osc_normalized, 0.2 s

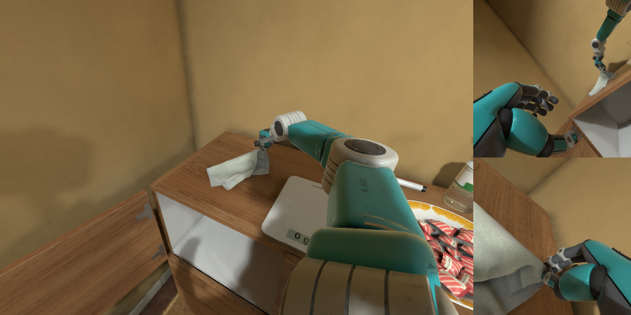R 293 -580 861, 15 -14 -98, 73 -65 21, 0, tips 8 32 79, 14 38 82, 2 40 82, -8 34 81, -18 36 72. L 290 -9 860, 8 -82 -56, -26 52 -81, 34, tips 10 -9 82, 14 -53 83, 2 -53 83, -8 -54 80, -18 -55 72. Head -60 33. Camera 98 -79 1179, 42 -72 -55, -87 -50 0

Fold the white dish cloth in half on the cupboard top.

[-0.010, 0.007, 0.008, 0.016, 0.017, 0.000, 1.00, 0.000, 0.000, 0.000, 0.000, 0.000, 0.000, 0.000, 0.000, 0.000, 0.000, 0.000, 0.000, 0.000, 0.000, 0.000, 0.000, 0.000, 0.000, 0.000, 0.000, 0.000, -0.09, 0.000, 0.000, 0.000, 0.000, 0.000, 0.000, 0.000, 0.000, 0.000, 0.000, 0.000, 0.000, 0.000, 0.000, 0.000, 0.000, 0.000]
